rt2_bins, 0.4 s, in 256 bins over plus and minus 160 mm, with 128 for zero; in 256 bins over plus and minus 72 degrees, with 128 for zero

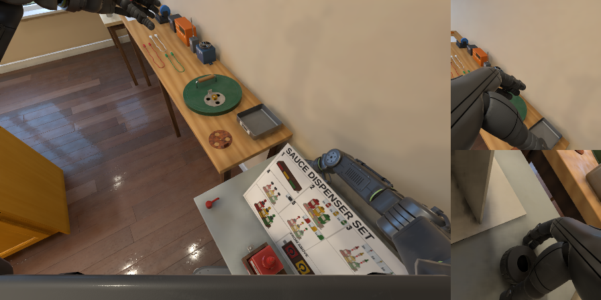R 501 -325 19, -10 -14 -98, 58 80 -17, 70, tips 13 -2 105, 20 81 105, 5 80 105, -8 34 55, -18 33 50. L 561 143 611, 8 -81 -58, -99 -11 2, 81, tips 13 10 103, 18 -89 104, 3 -89 105, -11 -90 102, -24 -88 86. Base. Head 0 55. Camera 126 0 770, 57 0 -82, 0 -100 0

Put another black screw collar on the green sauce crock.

0 128 128 128 128 128 128 110 128 137 128 128 116 128 128 117 128 128 128 128 128 128 128 128 128 128 128 128 128 0 128 128 128 128 128 128 128 128 128 128 128 128 128 128 128 128 128 128 128 128
